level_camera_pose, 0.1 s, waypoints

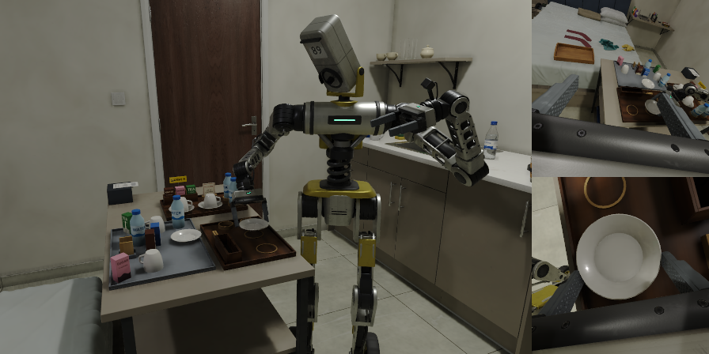R -58 533 1307, 18 86 -48, -93 -1 -36, 108. L 326 141 1028, -95 29 -11, -14 -7 99, 110. Base. Camera 587, 0 26 96, 100 1 0
R485633577518586452407499464108 L581535507405529489486493599110 B500500500

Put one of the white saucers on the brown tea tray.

R486635577518586452407499464104
